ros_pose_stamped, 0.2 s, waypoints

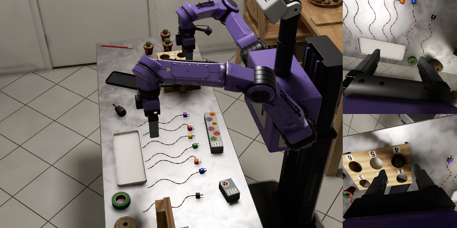R 343 -306 141, 0 1 -100, 0 100 1, 68. L 556 185 238, 0 0 -100, 0 100 0, 94. Base. Camera 657 1330 1244, -11 -76 -65, -99 17 -3
right_pose: {position: {x: 0.3434, y: -0.3058, z: 0.1405}, orientation: {x: -0.001, y: 1.000, z: 0.003, w: 0.002}}
right_gripper: {position: 0.0679}
left_pose: {position: {x: 0.5562, y: 0.1847, z: 0.2381}, orientation: {x: 0.000, y: -1.000, z: 0.000, w: 0.000}}
left_gripper: {position: 0.0940}
base: {forward: 0.0000, left: 0.0000, turn_left: 0.000}

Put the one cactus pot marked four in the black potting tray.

right_pose: {position: {x: 0.3412, y: -0.3094, z: 0.1274}, orientation: {x: -0.001, y: 1.000, z: 0.001, w: 0.001}}
left_pose: {position: {x: 0.5564, y: 0.1855, z: 0.2378}, orientation: {x: 0.000, y: -1.000, z: 0.000, w: 0.000}}
